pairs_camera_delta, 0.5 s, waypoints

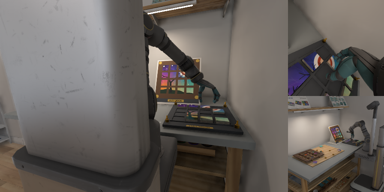R 322 22 724, 6 97 22, 96 0 -26, 49, tips 13 9 104, 18 70 105, 4 70 105. Base. Camera 273, -6 -97 -22

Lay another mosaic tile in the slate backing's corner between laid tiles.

position x=-183 y=-8 z=+82 rotation rx=-1.3 ry=-19.1 rz=-3.7 grip=+1 thumb thumb_x=+0 thumb_y=+0 thumb_z=+0 index index_x=+0 index_y=+0 index_z=+0 middle middle_x=+0 middle_y=+0 middle_z=+0 | base forward=+0 left=+0 turn_left=+0.0
